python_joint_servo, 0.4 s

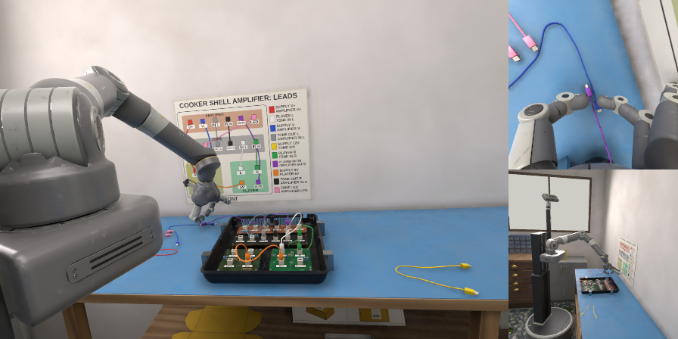R joints -50 72 -45 84 -70 -55 155, 706 322 40, 25 37 -89, 97 -6 25, 12, tips 0 -19 158, 30 122 159, 0 16 160, -30 124 157. Torso joints 886. Base. Camera -128 -424 437, 85 50 -19, 49 -87 -8
arm.servo_j([-0.873, 1.257, -0.780, 1.466, -1.214, -0.952, 2.714])
arm.gripper.move(0.012)
arm.move_thumb(0.000, -0.019, 0.158)
arm.move_index(0.030, 0.122, 0.159)
arm.move_middle(0.000, 0.016, 0.160)
arm.move_ring(-0.030, 0.124, 0.157)
torso.move(0.886)
base.move(0.000, 0.000, 0.000)

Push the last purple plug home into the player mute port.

arm.servo_j([-0.864, 1.291, -0.754, 1.430, -1.223, -0.925, 2.786])
arm.move_index(0.030, 0.125, 0.156)
arm.move_middle(0.000, 0.017, 0.160)
arm.move_ring(-0.030, 0.125, 0.157)
